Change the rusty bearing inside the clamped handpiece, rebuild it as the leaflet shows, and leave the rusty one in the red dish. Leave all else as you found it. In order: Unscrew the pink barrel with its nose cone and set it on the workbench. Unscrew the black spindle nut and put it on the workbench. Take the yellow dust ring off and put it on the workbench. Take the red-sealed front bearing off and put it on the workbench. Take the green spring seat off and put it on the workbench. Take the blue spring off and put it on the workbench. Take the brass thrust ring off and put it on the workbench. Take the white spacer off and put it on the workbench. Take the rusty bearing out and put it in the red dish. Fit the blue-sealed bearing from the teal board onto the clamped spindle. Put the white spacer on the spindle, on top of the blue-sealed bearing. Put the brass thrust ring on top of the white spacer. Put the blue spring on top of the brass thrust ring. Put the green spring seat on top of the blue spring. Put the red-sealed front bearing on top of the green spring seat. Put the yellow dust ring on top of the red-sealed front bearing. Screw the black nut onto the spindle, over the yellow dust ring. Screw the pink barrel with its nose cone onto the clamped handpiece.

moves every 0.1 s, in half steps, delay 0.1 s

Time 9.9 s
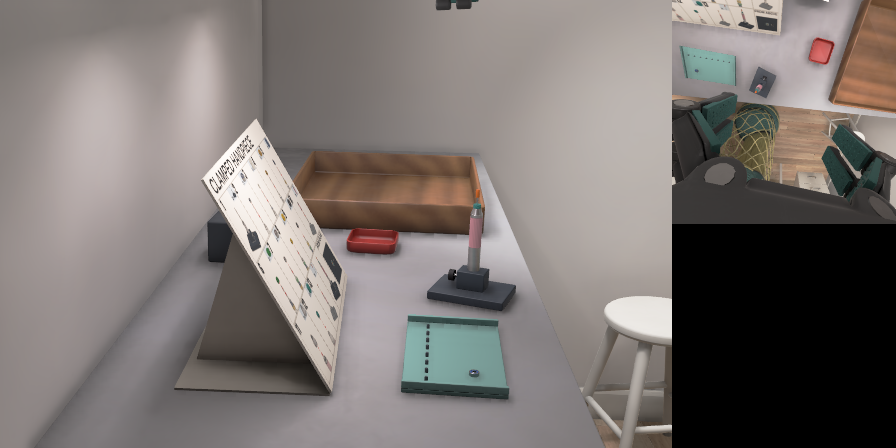C516 R551513601509600503528494596112e649408559

R510538497505534496500e494498540
R508538498506534498500e494498540
R508538498506534498500e492498542
R508538493506534498500e492500542
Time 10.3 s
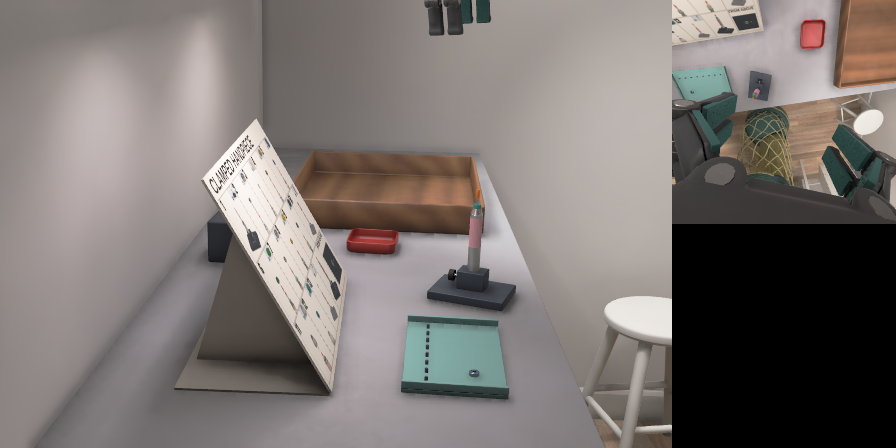C516 R553522601512599505552490585112e647407567

R508538491506534500500e495500544
R510536491506534500500e495500544
R507534489507534502500e494500546
R507534487507534502500e494502546
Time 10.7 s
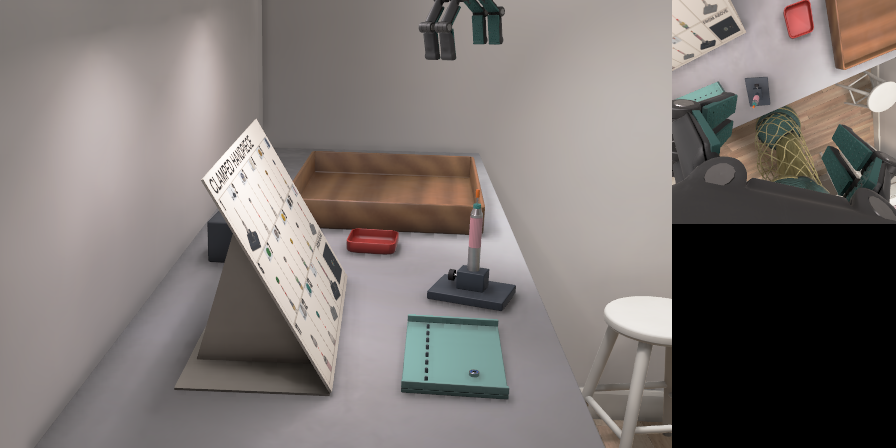C516 R554529599514599506570486570112e645407576

R508534485505534503500e496504545
R507532483504534505500e496504545
R505530482504534505500e496504545
R507528481504532505500e495504544
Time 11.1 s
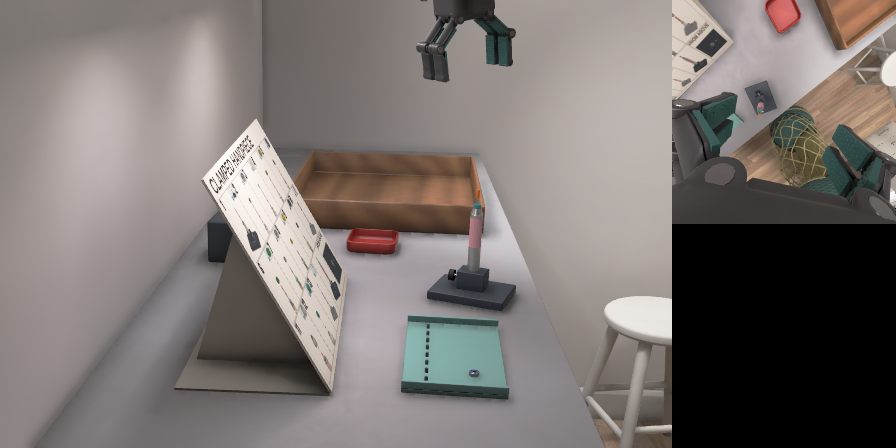C516 R556537596513599507586485549112e644408586

R504526480504532505500e497506543
R504522480504530505500e497506543
R504520480502530508500e497506543
R503518478501528508500e498506540
